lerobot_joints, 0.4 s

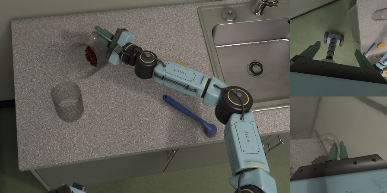R joints 39 67 -40 72 -2 -17 -147, 617 -639 1183, 94 -33 -14, -15 -71 68, 10. L joints 145 -11 -127 46 -22 103 -135, 420 -41 1466, 0 0 -100, 0 -100 0, 110. Torso joints 436. Camera 318 -11 2311, 6 -38 -92, -93 -35 9
{"right_j1.pos": 39.0, "right_j2.pos": 67.3, "right_j3.pos": -39.5, "right_j4.pos": 72.3, "right_j5.pos": -2.1, "right_j6.pos": -17.0, "right_j7.pos": -147.0, "right_grip.pos": 9, "left_j1.pos": 145.2, "left_j2.pos": -11.1, "left_j3.pos": -127.2, "left_j4.pos": 45.6, "left_j5.pos": -21.6, "left_j6.pos": 103.1, "left_j7.pos": -134.5, "left_grip.pos": 100, "t1.pos": 436.3}

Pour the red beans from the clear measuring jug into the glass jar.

{"right_j1.pos": 40.3, "right_j2.pos": 67.0, "right_j3.pos": -40.0, "right_j4.pos": 79.6, "right_j5.pos": -4.8, "right_j6.pos": -26.1, "right_j7.pos": -154.9, "right_grip.pos": 0, "left_j1.pos": 145.3, "left_j2.pos": -11.0, "left_j3.pos": -127.2, "left_j4.pos": 46.0, "left_j5.pos": -21.6, "left_j6.pos": 102.8, "left_j7.pos": -134.4, "left_grip.pos": 100, "t1.pos": 436.9}
